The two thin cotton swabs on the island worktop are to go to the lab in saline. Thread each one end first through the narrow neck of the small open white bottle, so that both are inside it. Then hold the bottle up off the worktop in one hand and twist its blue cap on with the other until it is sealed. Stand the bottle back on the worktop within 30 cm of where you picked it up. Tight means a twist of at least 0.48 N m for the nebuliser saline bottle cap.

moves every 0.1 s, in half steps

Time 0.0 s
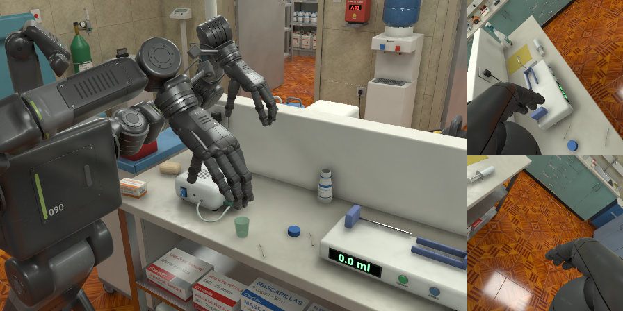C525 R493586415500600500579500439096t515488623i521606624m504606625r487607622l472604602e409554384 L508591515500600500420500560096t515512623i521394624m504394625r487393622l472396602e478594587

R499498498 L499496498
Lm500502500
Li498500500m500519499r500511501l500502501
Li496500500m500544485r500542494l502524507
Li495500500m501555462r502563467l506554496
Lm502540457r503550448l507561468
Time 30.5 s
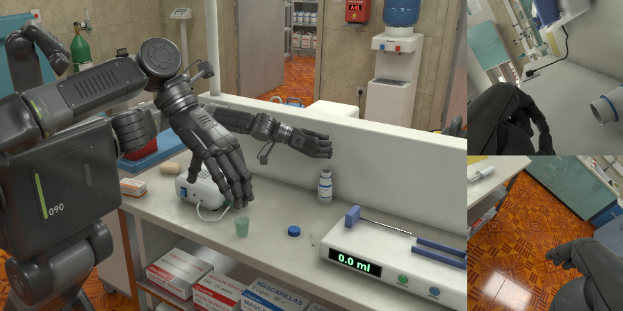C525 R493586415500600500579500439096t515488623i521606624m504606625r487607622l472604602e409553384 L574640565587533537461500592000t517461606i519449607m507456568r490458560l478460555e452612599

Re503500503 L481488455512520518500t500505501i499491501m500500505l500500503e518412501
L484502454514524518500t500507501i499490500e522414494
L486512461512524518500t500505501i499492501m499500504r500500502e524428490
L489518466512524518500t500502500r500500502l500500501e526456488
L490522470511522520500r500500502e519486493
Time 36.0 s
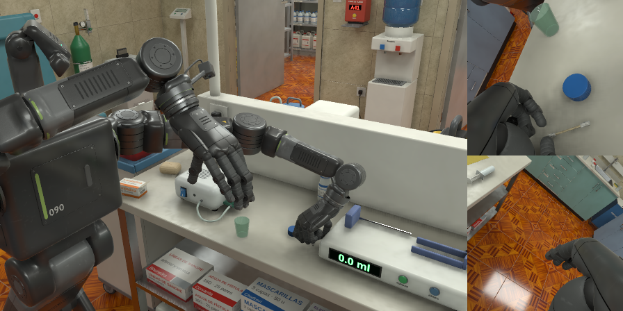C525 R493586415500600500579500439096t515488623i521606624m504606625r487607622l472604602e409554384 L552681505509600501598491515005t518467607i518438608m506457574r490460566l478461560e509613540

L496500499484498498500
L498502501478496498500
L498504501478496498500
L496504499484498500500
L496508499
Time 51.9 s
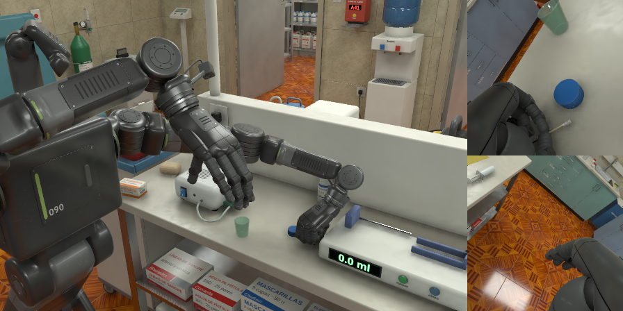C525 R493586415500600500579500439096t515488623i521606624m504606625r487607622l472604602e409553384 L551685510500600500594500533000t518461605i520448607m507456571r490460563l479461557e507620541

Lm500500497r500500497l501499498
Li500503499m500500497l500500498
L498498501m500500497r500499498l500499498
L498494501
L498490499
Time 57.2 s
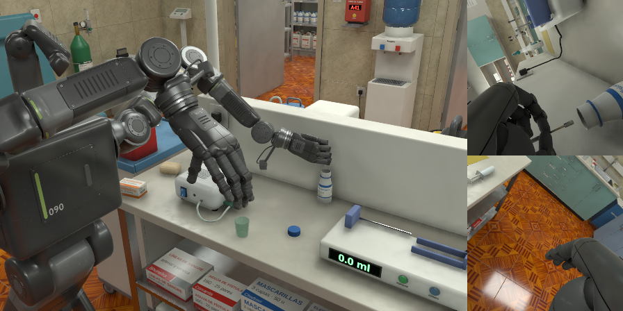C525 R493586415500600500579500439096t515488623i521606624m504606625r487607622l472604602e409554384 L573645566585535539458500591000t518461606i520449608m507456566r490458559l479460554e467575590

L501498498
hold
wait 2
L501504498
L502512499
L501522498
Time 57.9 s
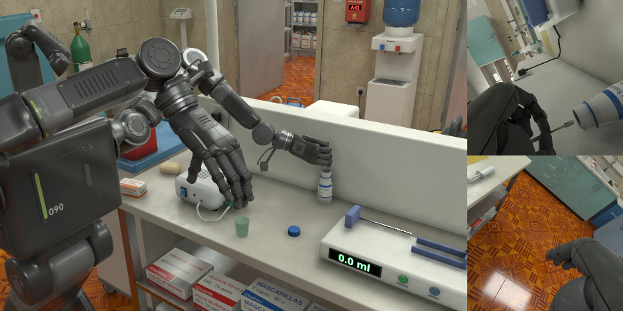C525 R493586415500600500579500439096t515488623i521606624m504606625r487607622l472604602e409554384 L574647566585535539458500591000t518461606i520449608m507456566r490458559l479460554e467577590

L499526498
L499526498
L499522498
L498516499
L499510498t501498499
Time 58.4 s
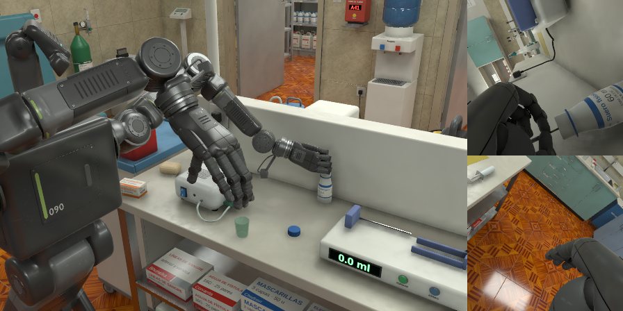C525 R493586415500600500579500439096t515488623i521606624m504606625r487607622l472604602e409554384 L574653566585535539458500591000t518461606i520449608m507456566r490458559l479460554e470580589

Lt500499500i500501499
Lt500501500i500499500
Lt500502500i500498500
Lt500503500i500498500
Lt500506500i499493500m500500502r500500502l500500502
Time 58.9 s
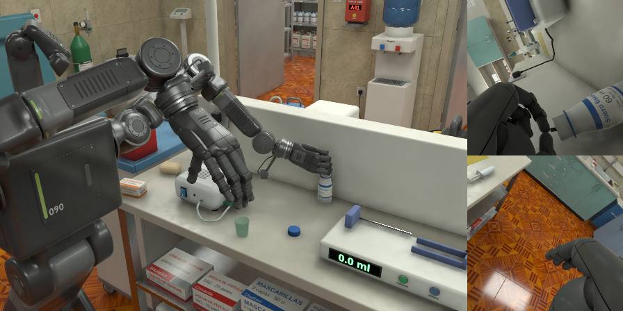C525 R493586415500600500579500439096t515488623i521606624m504606625r487607622l472604602e409554384 L574653566585535539458500591000t518463606i520447608m507456566r490458559l479460554e470581589

Lt500508501i499490500m500500505r500502503l500502503
Lt500505500i498492500m500500506r500502504
Lm500500505r500502503l501501503
Lr500500502
Lm500500502r500500502
Ll500500501
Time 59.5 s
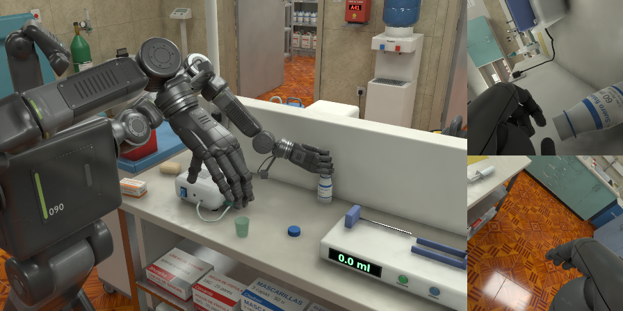C525 R493586415500600500579500439096t515488623i521606624m504606625r487607622l472604602e409554384 L574653566585535539458500591007t518469606i518437608m507456573r490460564l479461558e470581589

Lr500500502l500500501
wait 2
L499492498494496507500e495500503
L499486498490492514500e491494504
L497482495486490521500e492480498
L495482495484490527500
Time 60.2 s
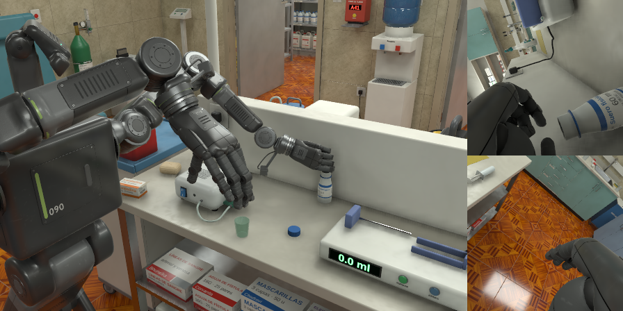C525 R493586415500600500579500439096t515488623i521606624m504606625r487607622l472604602e409554384 L574652566580544540454502589007t518469606i518437608m507457574r490460566l479461559e469579590

L496486493483490531500
L494488492481490530500
L494492492481488530500e516458473
L493494494481488530500e519460470
L493494494481488530500
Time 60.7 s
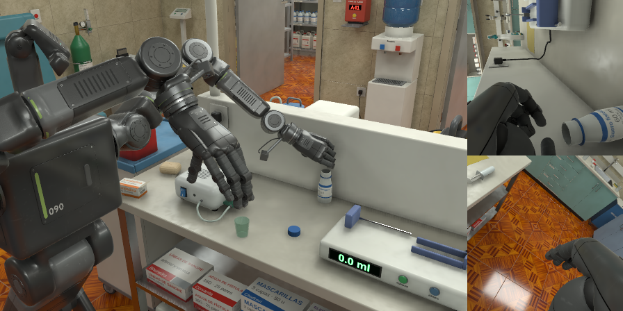C525 R493586415500600500579500439096t515488623i521606624m504606625r487607622l472604602e409553384 L572651564561570538445502584007t518469606i518437608m507457574r490460566l479461559e472568583

L493496494481488530500
L493494494482490526500
L495494496485492523500e505500495
L495496496489494518500
L496498499492494512500
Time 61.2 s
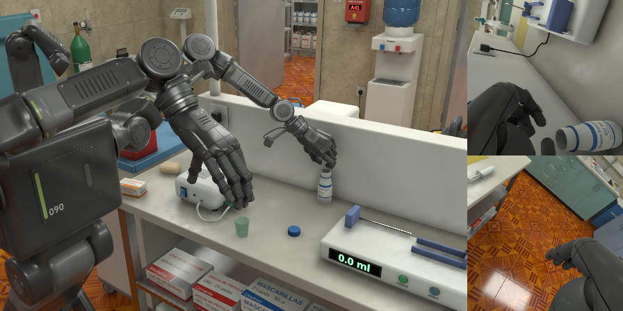C525 R493586415500600500579500439096t515488623i521606624m504606625r487607622l472604602e409554384 L570651563540586531438500579007t518469606i518437608m507457574r490460566l479461559e474565580

hold
L498496499499500502500
hold
L498496499500500500500
hold
L499498498t500501501i499499502m499500501
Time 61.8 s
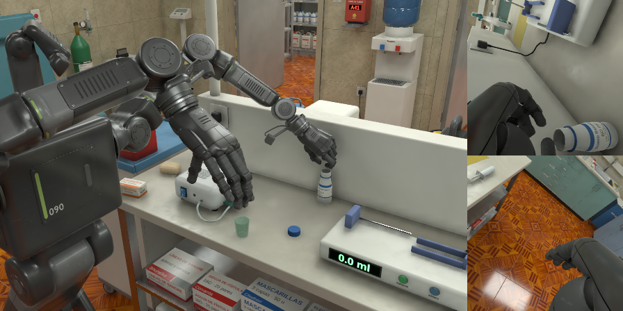C525 R493586415500600500579500439096t515488623i521606624m504606625r487607622l472604602e409554384 L570651563537588530437500578007t518469606i518437608m507457574r490460566l479461559e474565580

Lt500506508i499490511m499499512
Lt501520517i500476517m498487534
Lt500532516i503465513m499457546
Lt499531509i504469504m500443536
Lt498524500i506483499m502457515
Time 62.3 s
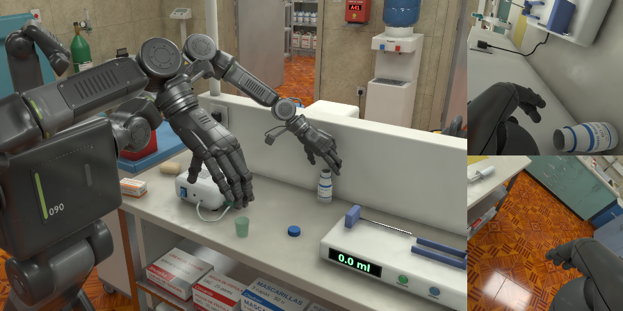C525 R493586415500600500579500439096t515488623i521606624m504606625r487607622l472604602e409554384 L570651563537588530437500578085t518504625i520397625m505409625r490460566l479461559e474565580

Lt497512498i504493499m502477502
Lm501490500
Lm500494500
hold
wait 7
L498500499t500492501i500506501m500503500
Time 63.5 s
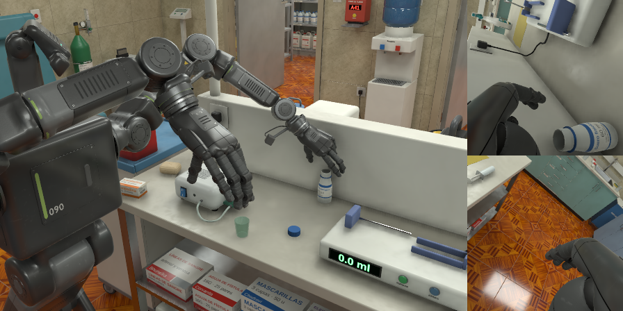C525 R493586415500600500579500439096t515488623i521606624m504606625r487607622l472604602e409554384 L570651563537588530437500578096t515512623i523394624m506394625r490460566l479461559e474565580

L499504502t500486501i500512501m500509500e499516510
L501506504t500484501i500514501m500512500e501522513
L503508505t500486500i500512500m500512500e501522511
L503510503t500486500i500512500m500512500e504522509
L503510503t500487500i500512500m500512500
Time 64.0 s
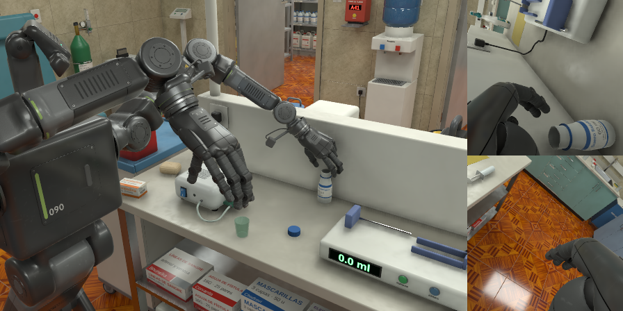C525 R493586415500600500579500439096t515488623i521606624m504606625r487607622l472604602e409554384 L571654564537588530437500578060t515488624i523415625m506412625r490460566l479461559e474568582

L501510502t500493500i500512500m500512500
L499512502t500496500i500505500m500511500
L500508500t500498500i500504500m500505500
L500506500t500501500i500501500m500500499
L500504500t500495499i500505499m500502499r500500499l500499499
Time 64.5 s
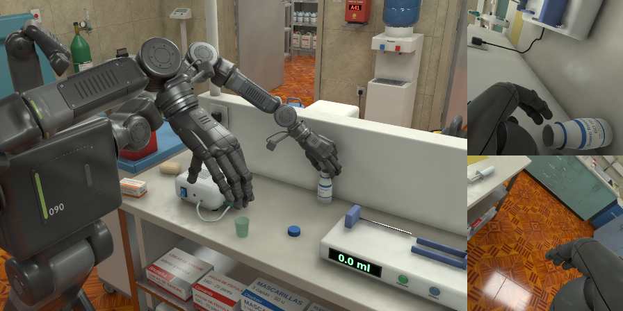C525 R493586415500600500579500439096t515488623i521606624m504606625r487607622l472604602e409554384 L571656565537588530437500578044t515483624i523424625m506423625r490460566l479461559e475571582

L498504499t500500501i500501500m500501500r500499500l500499500
Lt500495500i500503500m500504500r500500499l500500499
Lt500501500i500498500m500501500r500500501l501500501
Lt500501500
Lt500496500i500504500m500504500
Lt500496500i500504500
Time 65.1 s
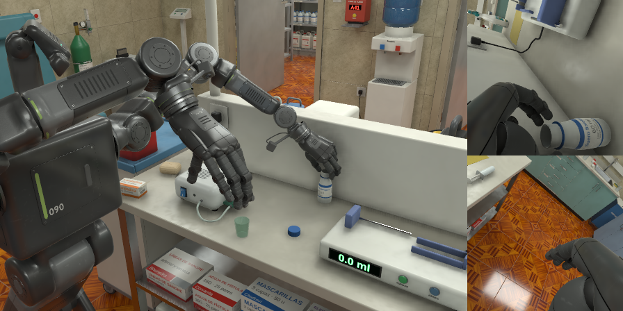C525 R493586415500600500579500439096t515488623i521606624m504606625r487607622l472604602e409554384 L571657565537588530437500578039t515480624i523426625m506426625r490460567l479461560e475572583

Lt500495500i500504500
Lt500496500i500504500m500504500
Lt500496500m500504500
Lt500496500i500504500m500504500
Lt500496500i500504500m500504500
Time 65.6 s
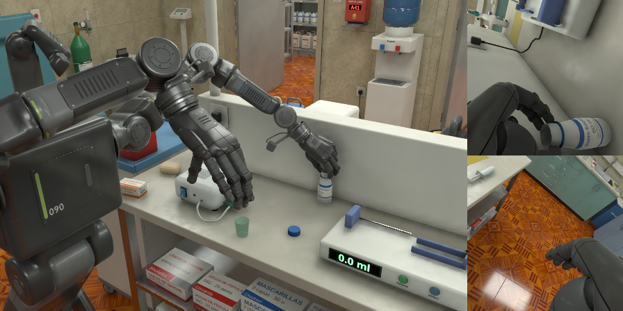C525 R493586415500600500579500439096t515488623i521606624m504606625r487607622l472604602e409554384 L571657565537588530437500578027t515474624i523432625m506433625r490460567l479461560e475572583

Lt500501500i500499500m500504500
Lt500497499i500501500m501500500r500500499
Lt501491498i500503499m500502499r500500498l500500498
Lt501485496i499506498m500504498r500500497
Lt501490498i499505499m499504499r500500497l500500497
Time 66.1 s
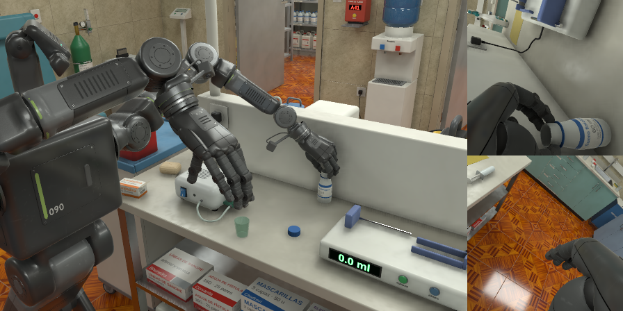C525 R493586415500600500579500439096t515488623i521606624m504606625r487607622l472604602e409554384 L571657565537588530437500578025t515473624i524433625m506433625r490460565l479461559e475572583

Lr500500497
Lr500500497l501499498
Li500506499m500504498r500500497l501499498
Lt500491498r500500497l501499498
Ll500500498
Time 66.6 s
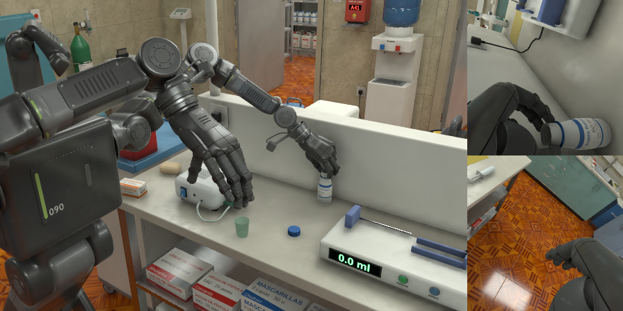C525 R493586415500600500579500439096t515488623i521606624m504606625r487607622l472604602e409554384 L571657565537588530437500578024t515472624i524433626m506434625r490460560l479460555e475572583

Lr500499497l500500498
Le497516510
Lr500499498l500499498
Le494522515
Le494524515
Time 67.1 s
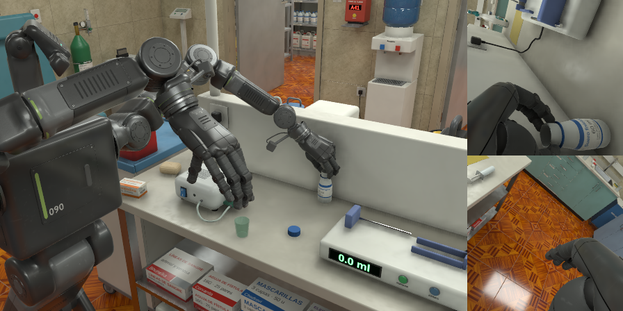C525 R493586415500600500579500439096t515488623i521606624m504606625r487607622l472604602e409553384 L571657565537588530437500578024t515472624i524433626m506434625r490459557l478459552e474574584

Lt501491498r500499499l500499499e491526516
Le492526514
Le492528514
Lm500504499r499499499e492528514
Le492528514
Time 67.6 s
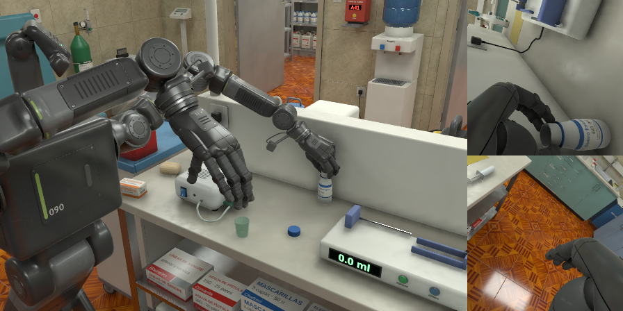C525 R493586415500600500579500439096t515488623i521606624m504606625r487607622l472604602e409554384 L571657565537588530437500578024t515472624i524433626m506434625r490458556l478458551e472580588

Le492532514
R501506502504498499500t500505501i500495501m500494500r500495500l500496502 L499494498
R509514513512496495500t500511501i500489501m500489500r500489500l500492504 L495484495
R517524521519494491500t500511501i500488501m500488500r500488500 L492470485
R523534529527494487500t500513500i500488500m500488500r500488500l500495502 L485454473
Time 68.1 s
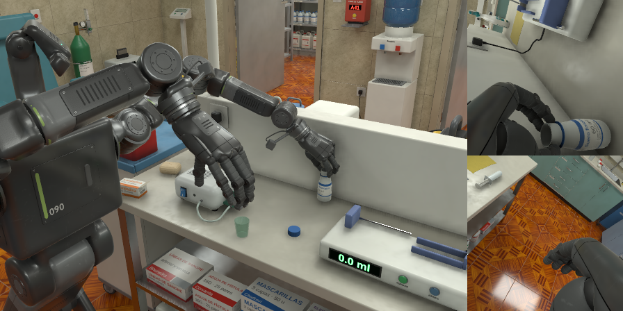C525 R495589418503600507581502441083t515498624i521595626m504596625r488596622l472598606e410556382 L570655564537588530437500578024t515472624i524433626m506434625r490458556l478458551e470582590

R526540534531492486500t500505501i500498500m500499500r500494500l501495502 L478444459
R527542537533490484500t501517500i500492500m500496500r500495500l501494503 L471440448500498500500t502489497i499506498m500505498r500499500
R529542537533490484500t500503500i500497500m500496500 L467440437t502488497i499507498
R529542537533492484500t500512499i500494500 L467444433500498500500t502486497m500506498e489470495
R529542537533492484500t499495500i500501500 L465448430500498500500
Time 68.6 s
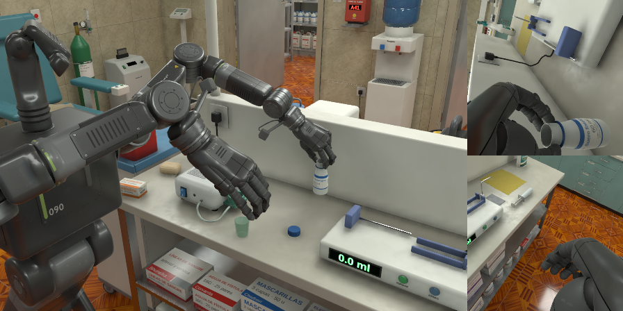C525 R503599429514593535586507449061t515511625i521586626m504588625r488588622l473590609e413569376 L564641551537588531436500577024t516472624i524433625m506434625r490457556l478458551e466572589

R529544537531492484500t500495500 L465452430i499508498
R529544537531490484500 L464460426499498502500t501487496
R529544539531490484500 L463464422
R529544539533492486500 L464470420500498500500
R529544539533492486500 L464474420
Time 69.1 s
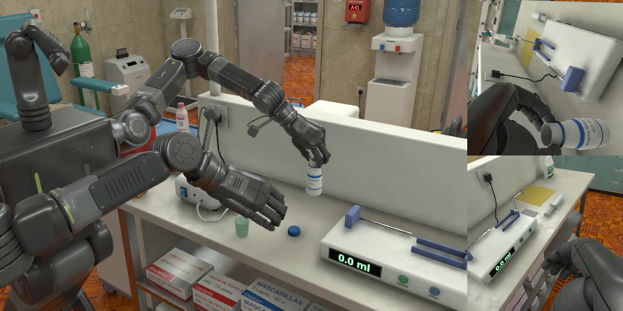C525 R512610440521577561591508458065t515507625i521587626m504587625r488588622l473590609e417585373 L555631532536588532435499576023t516472624i524433625m506434625r490457556l478458551e467569587

R529544537533490484500 L464476418498498499500
R529544537531492484500 L463476417
R529546539531492484500 L463476417500498500500e541516480
R531546540531492484500 L464476420e543506472
R531546540533492484500 L464476420500498500500e540484461
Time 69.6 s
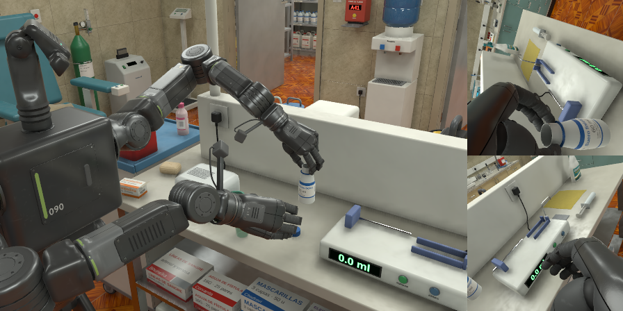C525 R520621452524554581595506468066t515507625i521587626m504587625r488588622l473590609e421605374 L546626512536588532433500575023t516472624i524433625m506434625r490457556l478458551e476573583

R531546540533492484500 L463474417e533456449
R528546541533490486500 L463472417e523434438
R529544539531490486500 L463474417498498499500e519430431
R528542541528492487500 L463476422
R526536549522496489500 L468480429
